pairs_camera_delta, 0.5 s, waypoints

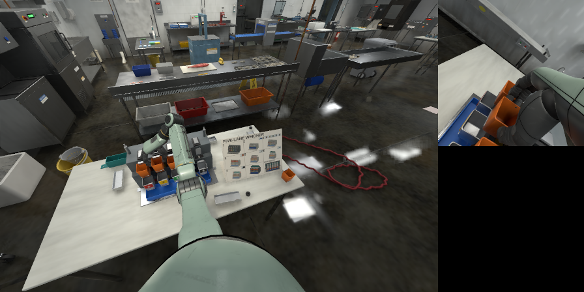R -342 83 812, -9 73 68, -94 17 -30, 50, tips 20 21 149, 31 90 150, 9 90 150, -13 51 67. Base. Head 3 45. Camera 881, 0 -71 -71

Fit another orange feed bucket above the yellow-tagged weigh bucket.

position x=+0 y=+9 z=+9 rotation rx=+0.1 ry=+0.0 rz=+0.0 grip=-15 thumb thumb_x=+1 thumb_y=+15 thumb_z=-2 index index_x=-1 index_y=-7 index_z=-1 middle middle_x=+0 middle_y=-9 middle_z=-2 ring ring_x=+0 ring_y=-1 ring_z=+1 | base forward=+0 left=+0 turn_left=+0.0 | head pan=-0.1 tilt=+0.0
